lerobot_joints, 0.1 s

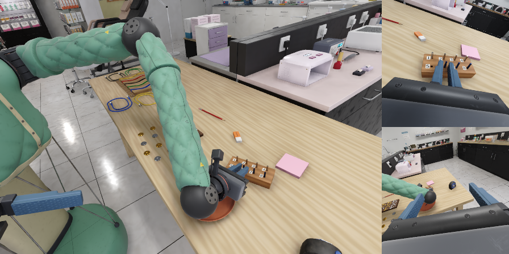R joints 18 45 9 135 -124 64 6, 691 -365 301, 89 40 -22, 43 -90 8, 110. L joints 100 -2 -131 76 59 -101 -44, 921 -15 42, 54 77 -35, 82 -57 0, 13. Torso joints 599. Camera 865 -446 511, -16 80 -57, 99 13 -10
{"right_j1.pos": 17.7, "right_j2.pos": 45.3, "right_j3.pos": 9.3, "right_j4.pos": 134.6, "right_j5.pos": -124.4, "right_j6.pos": 63.7, "right_j7.pos": 6.4, "right_grip.pos": 100, "left_j1.pos": 100.4, "left_j2.pos": -2.1, "left_j3.pos": -130.8, "left_j4.pos": 76.2, "left_j5.pos": 59.4, "left_j6.pos": -101.2, "left_j7.pos": -44.2, "left_grip.pos": 12, "t1.pos": 599.1}

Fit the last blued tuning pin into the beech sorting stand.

{"right_j1.pos": 17.7, "right_j2.pos": 45.3, "right_j3.pos": 9.3, "right_j4.pos": 134.6, "right_j5.pos": -124.4, "right_j6.pos": 63.7, "right_j7.pos": 6.4, "right_grip.pos": 100, "left_j1.pos": 100.6, "left_j2.pos": -2.0, "left_j3.pos": -130.7, "left_j4.pos": 76.3, "left_j5.pos": 59.5, "left_j6.pos": -101.3, "left_j7.pos": -44.3, "left_grip.pos": 12, "t1.pos": 599.2}
